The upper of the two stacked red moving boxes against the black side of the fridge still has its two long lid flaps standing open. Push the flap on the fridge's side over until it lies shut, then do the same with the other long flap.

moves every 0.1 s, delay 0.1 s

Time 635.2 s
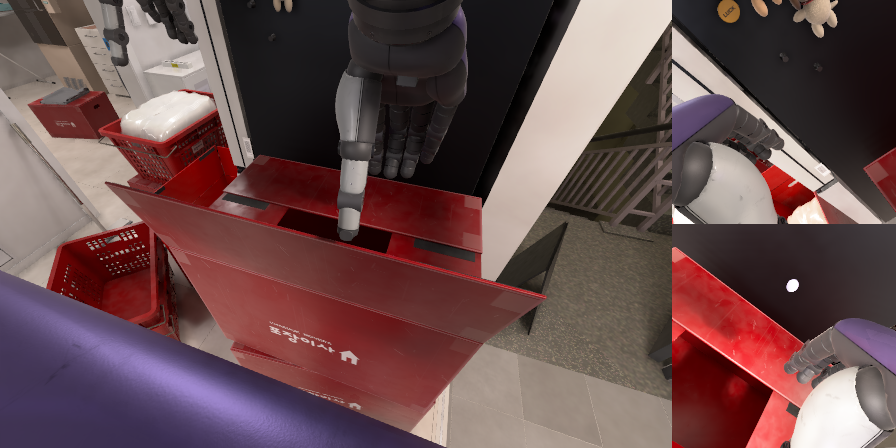C545 R511570336494599485532516593168t526481716i537683718m507684719r478684713l451681680e623492297 L399541431499600499468499405168t526519716i537317718m507317719r478316713l451319680e319542332

R497501494499500500500
hold
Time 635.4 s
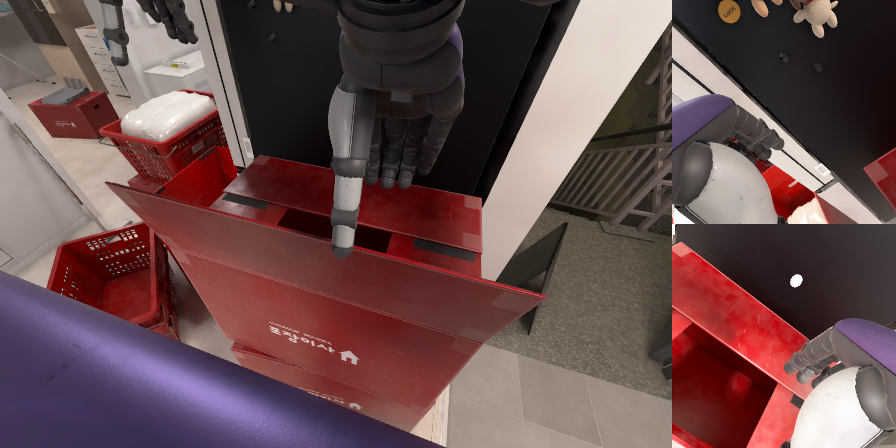C545 R509572332494599485532516593168t526481716i537683718m507684719r478684713l451681680e621492298 L399540431500600500468500405168t526519716i537317718m507317719r478316713l451319680e319542332

hold
R500514500501499499500
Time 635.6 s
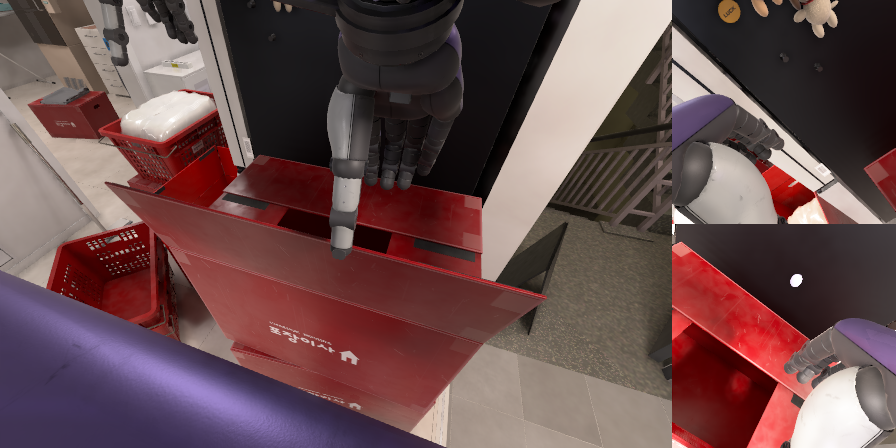C545 R509572331494599484532517593168t526481716i537683718m507684719r478684713l451681680e621492298 L399541431499600500468500405168t526519716i537317718m507317719r478316713l451319680e319542332

R501529503504499498500
R503533509505500498500
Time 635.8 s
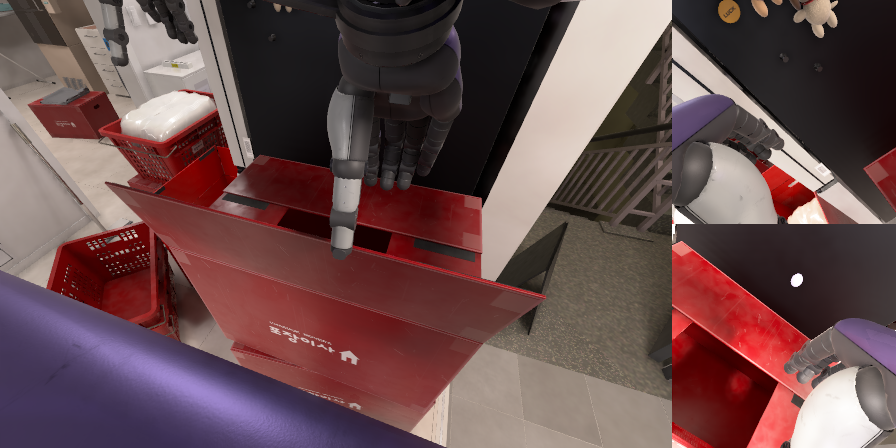C545 R509574332495599485532516594168t526481716i537683718m507684719r478684713l451681680e621492298 L399541431499600500468500405168t526519716i537317718m507317719r478316713l451319680e319542332

R506525518505501499500
R511511530505500498500
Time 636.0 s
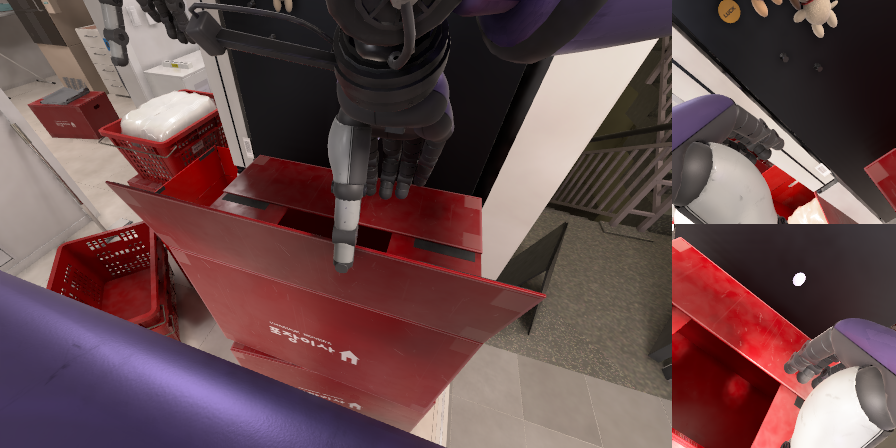C545 R510581334497599488531512594168t526480716i537683718m507684719r478684713l451681680e621495300 L399541431499600500468500405168t526519716i537317718m507317719r478316713l451319680e319542332

R515501541506500498500
R517497547507501498500t500502501
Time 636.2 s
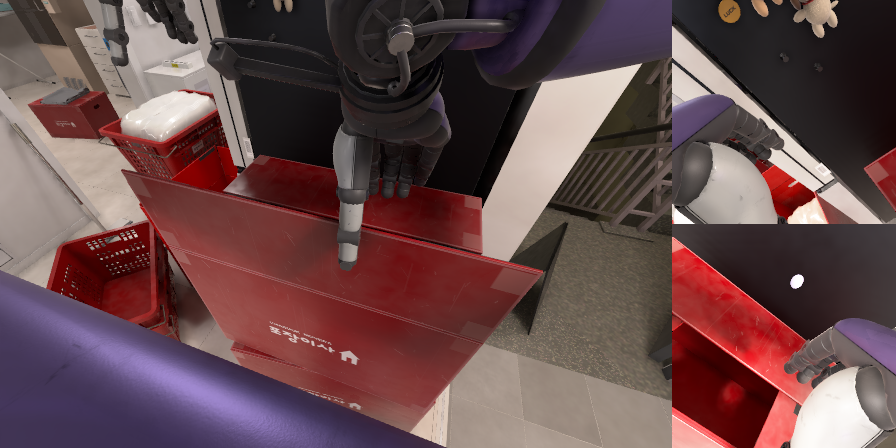C545 R512584341498600492531509595168t526480716i537683718m507684719r478684713l451681680e621497301 L399540431500600500468500405168t526519716i537317718m507317719r478316713l451319680e319542332

R518501548508501498500
R517509547509500498500t500502501
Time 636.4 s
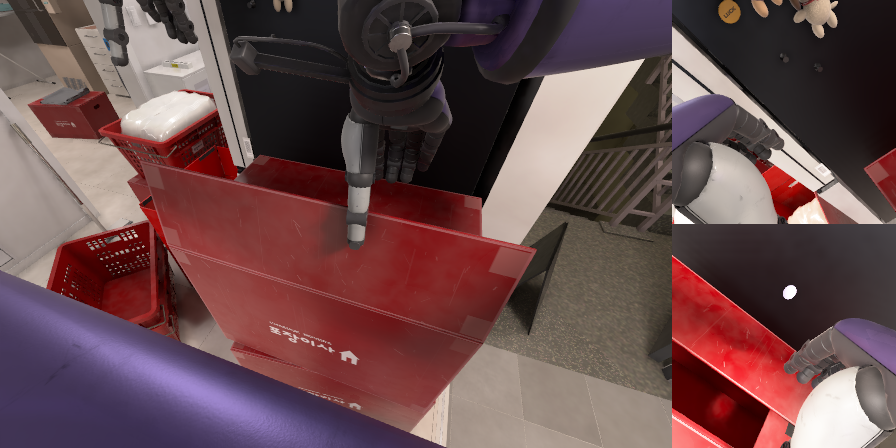C545 R516584352500600495532505595168t526480716i537683718m507684719r478684713l451681680e623498301 L399541431499600500468500405168t526519716i537317718m507317719r478316713l451319680e319542332

R517518545509500498500
R516527541510501498500
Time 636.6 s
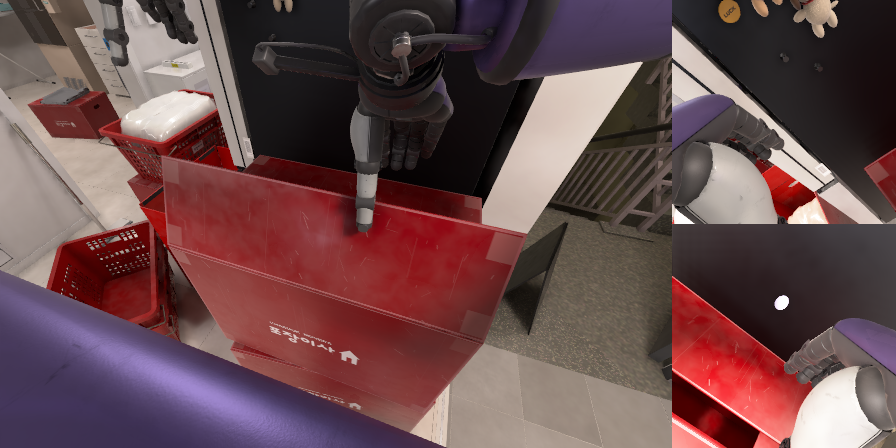C545 R520587365502600501531499595168t526481716i537683718m507684719r478684713l451681680e625502302 L399541431499600500468500405168t526519716i537317718m507317719r478316713l451319680e319542332

R513534536510501498500t500502501
R510541528510501498500
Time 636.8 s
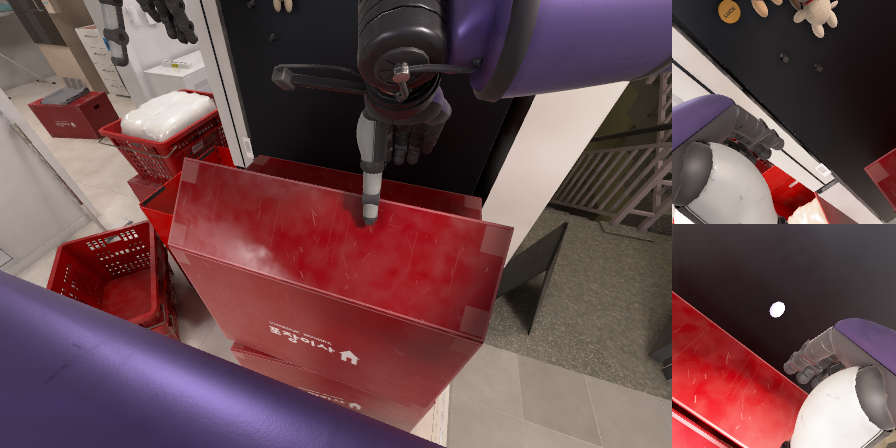C545 R523591373504600504531495595168t526481716i537683718m507684719r478684713l451681680e625503302 L399541431499600500468500405168t526519716i537317718m507317719r478316713l451319680e319542332

R508544521510501498500
R504540512509500499500
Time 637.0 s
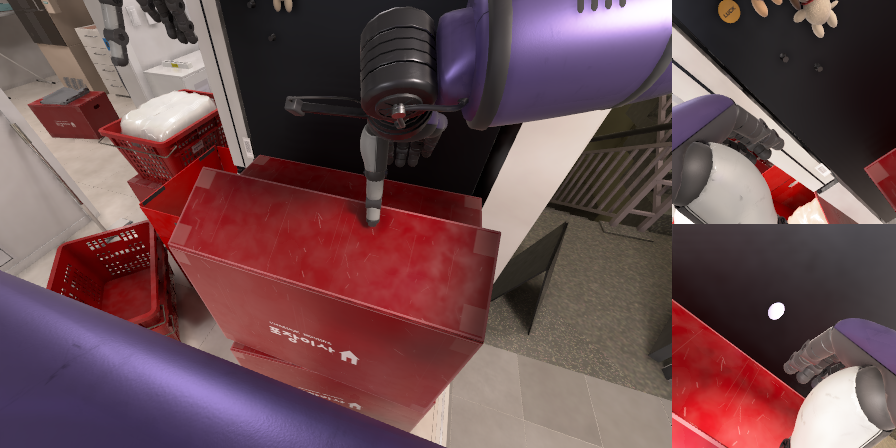C545 R526600380505599510531489594168t526482716i537683718m507684719r478684713l451681680e625508304 L399541431499600500468500405168t526519716i537317718m507317719r478316713l451319680e319542332

R502531505507500499500
R501522501t501500500
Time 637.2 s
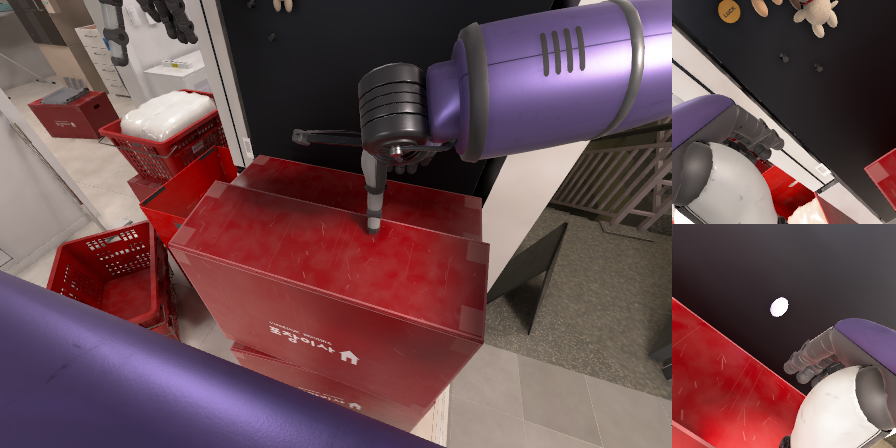C545 R527610384506599515531484594168t526483716i537683718m507684719r478684713l451681680e625513306 L399541431499600500468500405168t526519716i537317718m507317719r478316713l451319680e319542331

R499516499t500499500
R499515499
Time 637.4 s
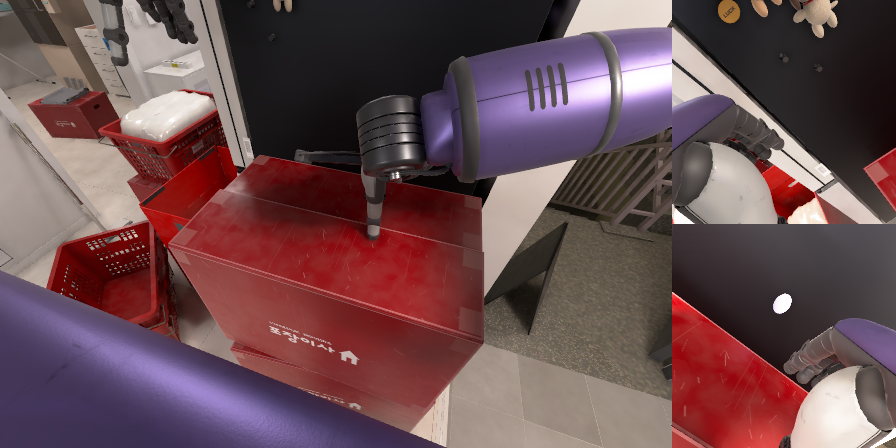C545 R527614385507598518531481593168t526483716i537683718m507684719r478684713l451681680e624515308 L399541431499600500468500405168t526519716i537317718m507317719r478316713l451319680e319542332

R500517498t501499500
R500515498
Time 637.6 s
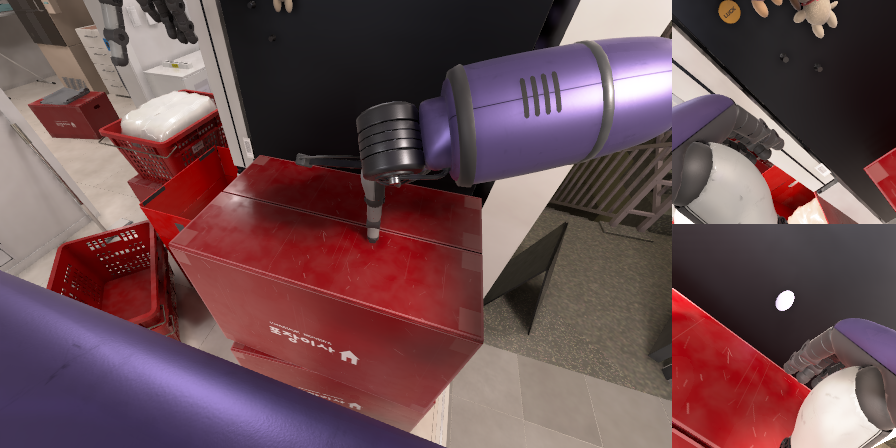C545 R527616385506598517531482593168t525482716i537683718m507684719r478684713l451681680e624517308 L399541431499600500468500405168t526519716i537317718m507317719r478316713l451319680e319542332

Rt503499499
Rt503498499
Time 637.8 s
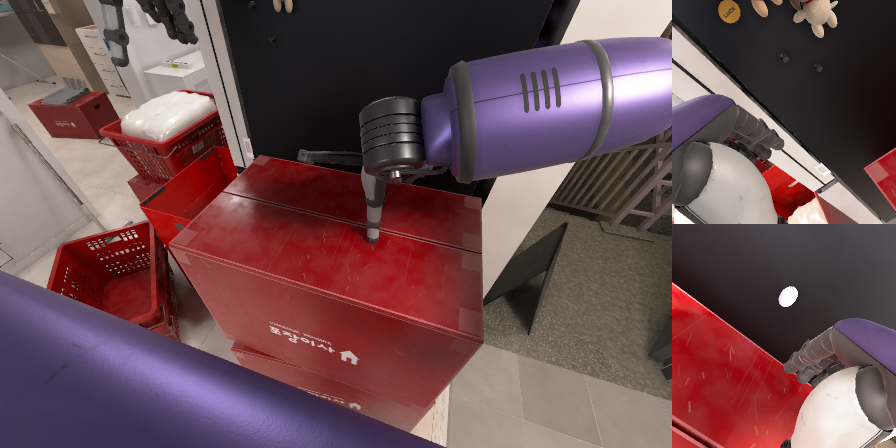C545 R527617385505599514531485594168t525483716i537683718m507684719r478684713l451681680e625518308 L399541431499600500468500405168t526519716i537317718m507317719r478316713l451319680e319542332

hold
Rt504498500
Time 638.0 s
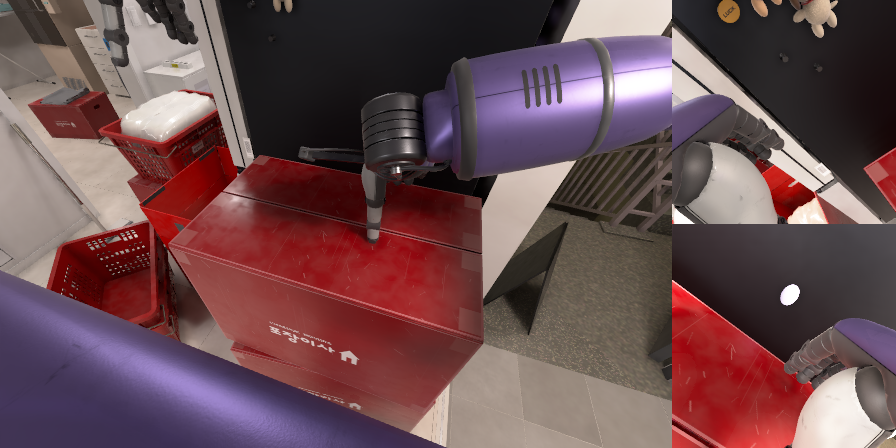C545 R527617385504599512531487594168t525482716i537683718m507684719r478684713l451681680e626518308 L399541431499600500468500405168t526519716i537317718m507317719r478316713l451319680e319542332

hold
Rt504498500
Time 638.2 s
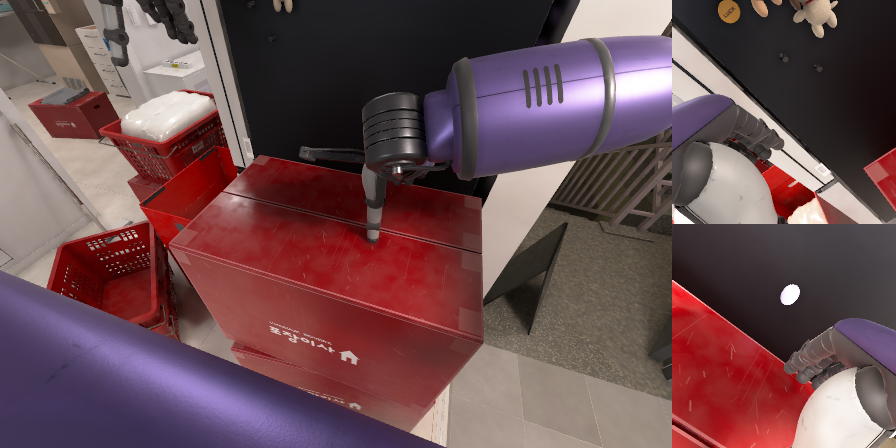C545 R527617385504599512531487594168t525482716i537683718m507684719r478684713l451681680e626518308 L399541431499600500468500405168t526519716i537317718m507317719r478316713l451319680e319542332

R499510496t504497500
R499501496506501497500
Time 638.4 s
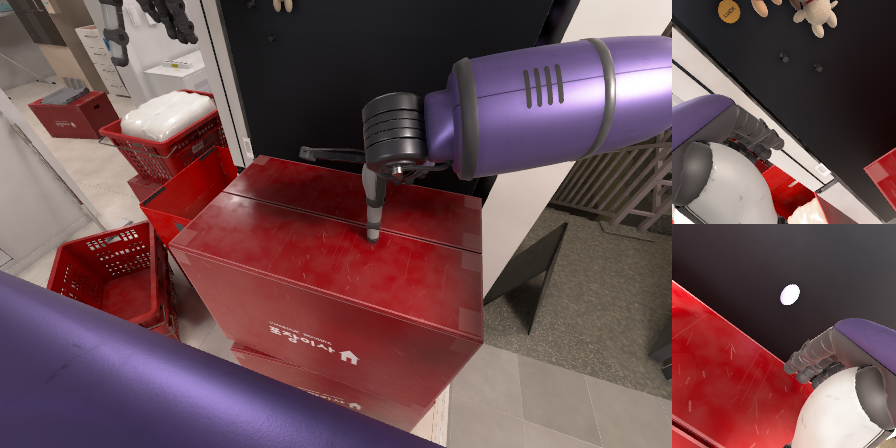C545 R527617385504599512531487594168t525482716i537683718m507684719r478684713l451681680e626518308 L399541431499600500468500405168t526519716i537317718m507317719r478316713l451319680e319542332

R500487497505501498500t504496499
R501467496503500499500
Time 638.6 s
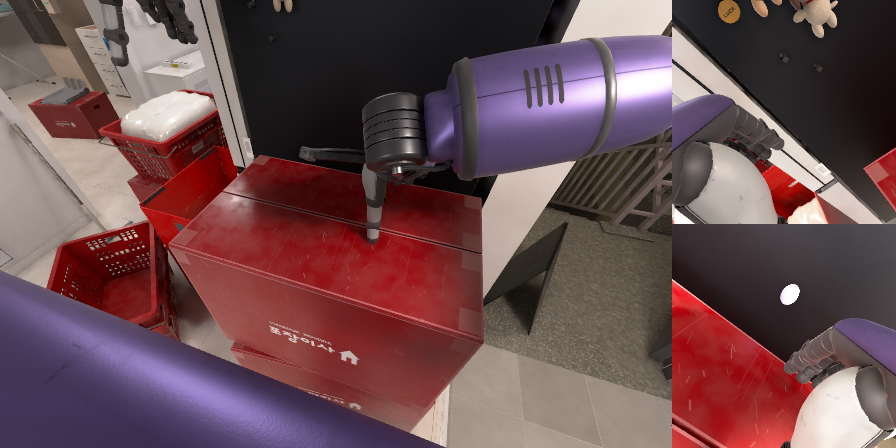C545 R527617385505599512531487594168t527482716i537683718m507684719r478684713l451681680e625518308 L399541431499600500468500405168t526519716i537317718m507317719r478316713l451319680e319542332

R502451494499500500500t499500500
R504446490496500501500t497502501
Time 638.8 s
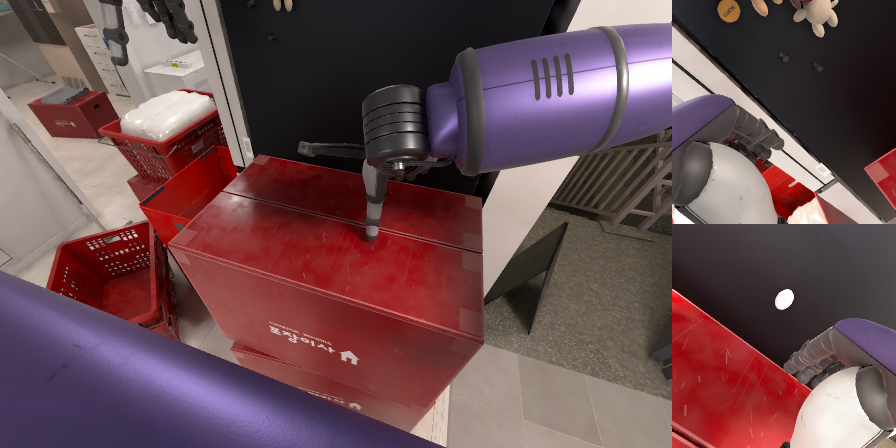C545 R528611384505599514531485594168t529479716i537683718m507684719r478684713l451681680e626514306 L399541431499600500468499405168t526519716i537317718m507317719r478316713l451319680e319542331

R505450486495500501500
R506459484495500501500
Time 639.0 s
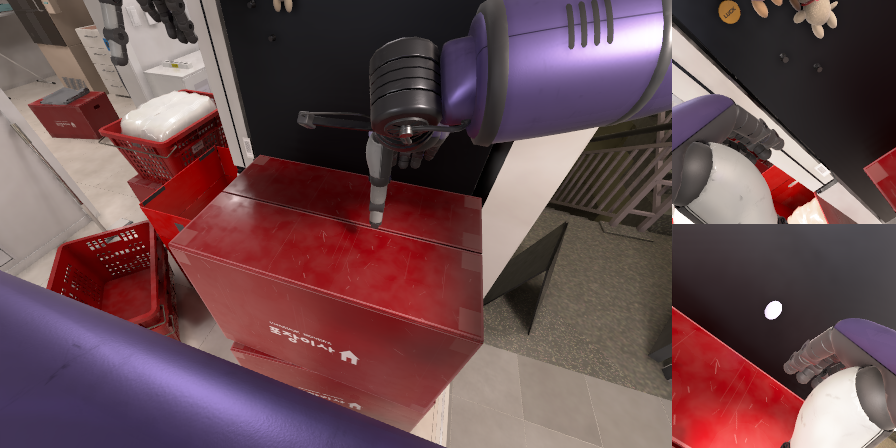C545 R529600383504599511532488594168t528480716i537683718m507684719r478684713l451681680e628508304 L399540431500600500468500405168t526519716i537317718m507317719r478316713l451319680e319542332

R505469484496500501500
R503481489497500501500
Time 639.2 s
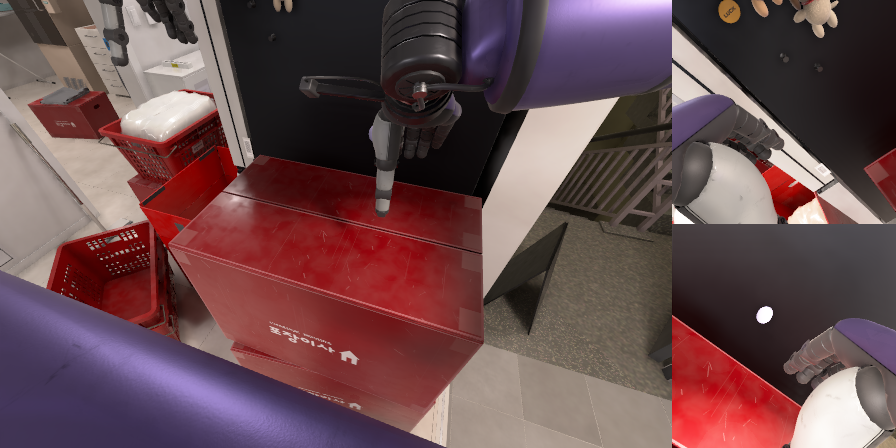C545 R530591379503600508532491594168t527482716i537683718m507684719r478684713l451681680e631504300 L399541431499600500468500405168t526519716i537317718m507317719r478316713l451319680e319542332

hold
hold
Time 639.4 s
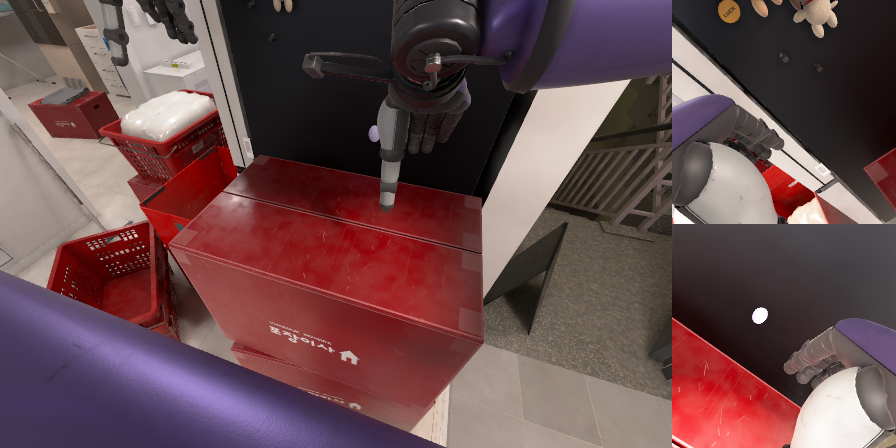C545 R531586377502600507532493594168t527482716i537683718m507684719r478684713l451681680e633502299 L399540431500600500468500405168t526519716i537317718m507317719r478316713l451319680e319542332

R499500499
hold
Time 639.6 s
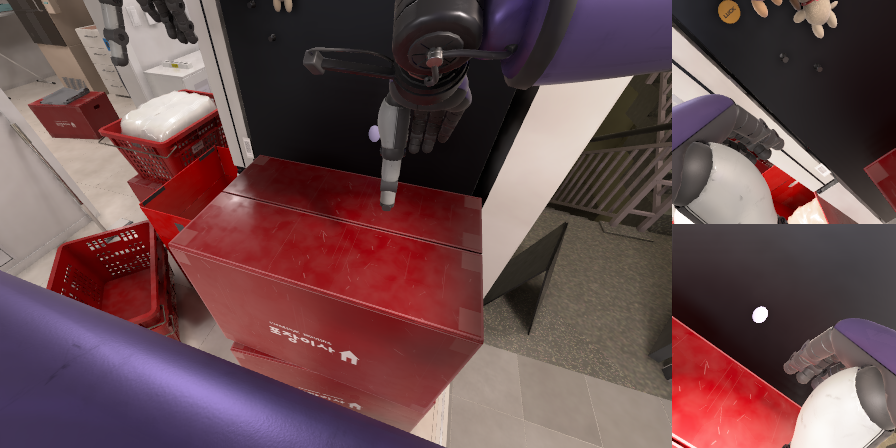C545 R531586377502600506532494595168t527482716i537683718m507684719r478684713l451681680e633502298 L399541431499600500468500405168t526519716i537317718m507317719r478316713l451319680e319542332

hold
R500498498
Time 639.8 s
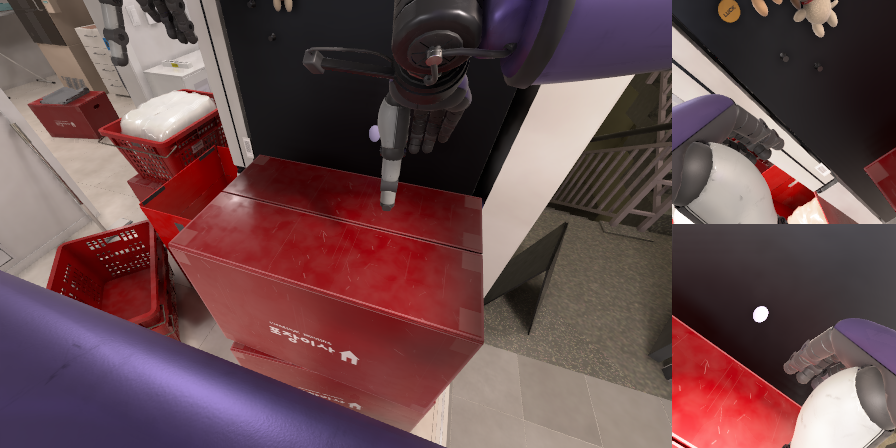C545 R531586377502600505532494595168t527482716i537683718m507684719r478684713l451681680e632502298 L399541431499600500468499405168t526519716i537317718m507317719r478316713l451319680e319542332

hold
hold
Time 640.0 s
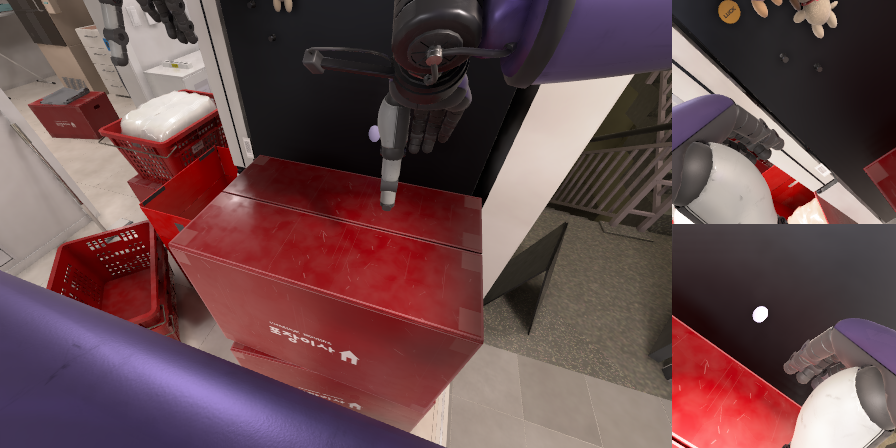C545 R531586377502600505532494595168t527482716i537683718m507684719r478684713l451681680e632502298 L399540431499600500468500405168t526519716i537317718m507317719r478316713l451319680e319542332

R499499498
hold
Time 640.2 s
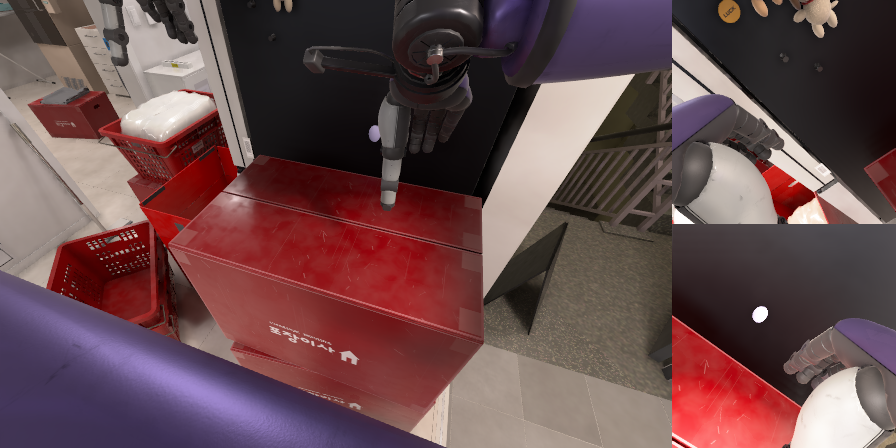C545 R531586377502600505532494595168t527482716i537683718m507684719r478684713l451681680e633502298 L399541431499600500468500405168t526519716i537317718m507317719r478316713l451319680e319542332

hold
hold
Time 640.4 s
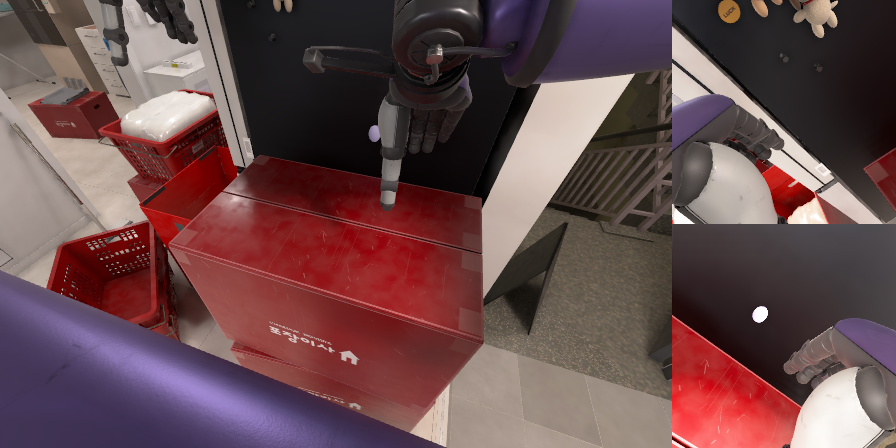C545 R531586377502600505532494595168t527482716i537683718m507684719r478684713l451681680e633501298 L399541431499600500468500405168t526519716i537317718m507317719r478316713l451319680e319542332

hold
hold
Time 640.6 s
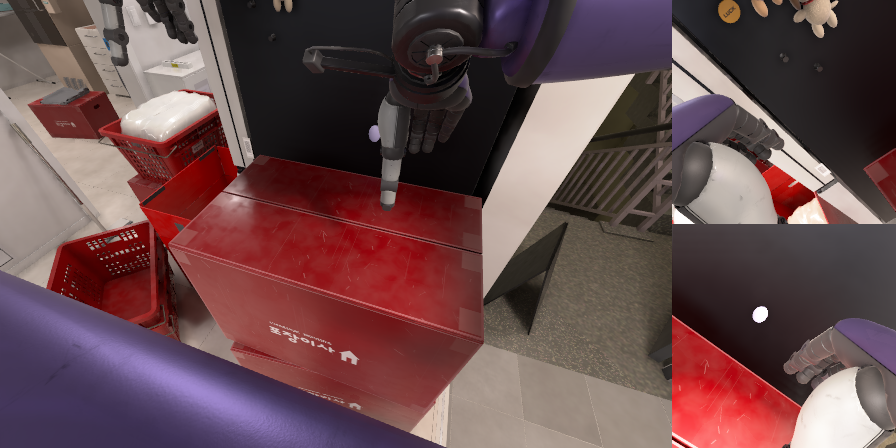C545 R531586377502600505532494595168t527482716i537683718m507684719r478684713l451681680e632501298 L399541431499600500468500405168t526519716i537317718m507317719r478316713l451319680e319542332

hold
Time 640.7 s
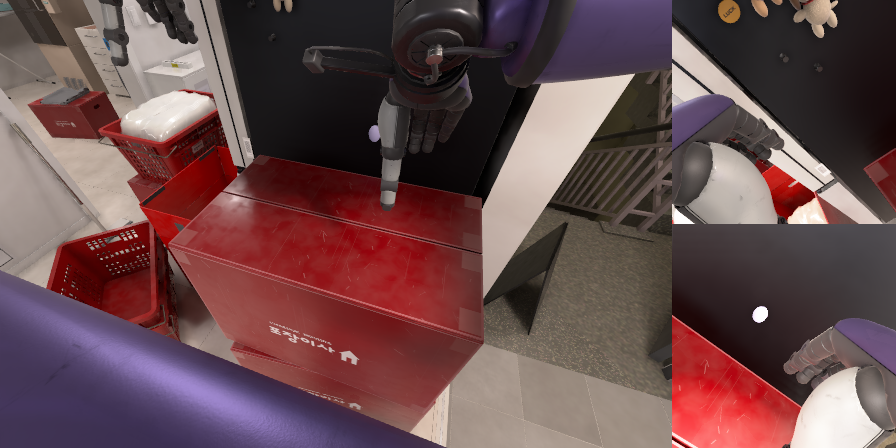C545 R531586377502600505532494595168t527482716i537683718m507684719r478684713l451681680e632501298 L399541431499600500468500405168t526519716i537317718m507317719r478316713l451319680e319542332

hold
hold
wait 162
done
